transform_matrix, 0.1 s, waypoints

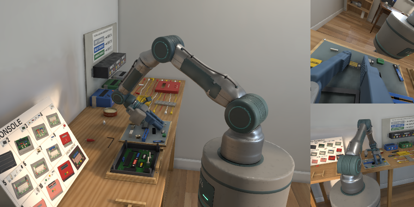R 252 -408 19, -74 33 -58, 35 93 8, 30. Base. Camera 590 947 660, -21 -91 -35, -98 21 4
matrix: -0.572 0.349 -0.742 0.252 0.141 0.933 0.330 -0.408 0.808 0.084 -0.583 0.019; gripper: 0.030
base: 0.000 0.000 0.000

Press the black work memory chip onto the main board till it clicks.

matrix: -0.577 0.352 -0.737 0.253 0.143 0.932 0.334 -0.406 0.804 0.087 -0.588 0.034; gripper: 0.027
base: 0.000 0.001 0.000
